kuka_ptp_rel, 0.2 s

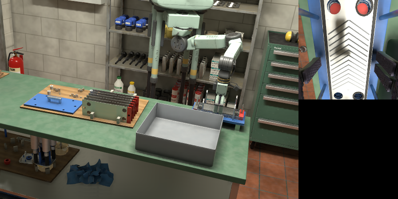R joints -51 105 97 83 75 85 -97, 798 100 78, -1 1 -100, 92 -40 -1, 105. Torso joints 603. Base. Camera 2414 -536 870, -90 14 -42, 13 99 7

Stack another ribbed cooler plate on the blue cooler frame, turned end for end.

PTP_REL {A1 0.10, A2 1.67, A3 -1.36, A4 -0.90, A5 -1.51, A6 1.80, A7 0.50}
